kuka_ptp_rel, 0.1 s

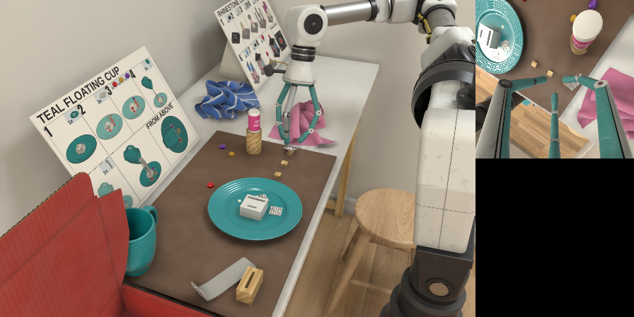R joints 131 79 -124 121 -74 77 -52, 404 -251 75, -1 27 -96, 0 -96 -27, 39, tips 0 -26 200, 22 13 199, -22 13 199. Torso joints 243. Base. Camera 106 698 689, 35 -74 -57, -90 -43 0

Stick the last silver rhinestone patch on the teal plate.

PTP_REL {A1 -1.15, A2 0.43, A3 -0.27, A4 -0.60, A5 -0.37, A6 -0.90, A7 -1.23}
GRIP(38.8)
